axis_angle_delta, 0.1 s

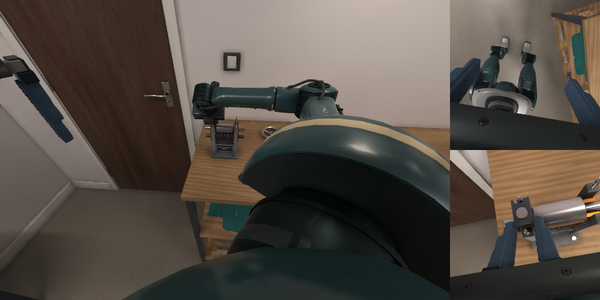R 480 -538 191, 32 -54 -78, -86 -52 0, 24. L 351 -32 445, 0 0 -100, 0 -100 0, 110. Base. Head -54 41. Camera 79 -68 570, 44 -61 -66, -81 -58 0

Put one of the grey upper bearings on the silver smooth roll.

right position: 0.0 0.0 -0.5; rotation: -0.83 -0.52 0.22 0.1; gripper: 0.9
left position: 0.0 0.0 0.0
base: 0.0 0.0 0.0
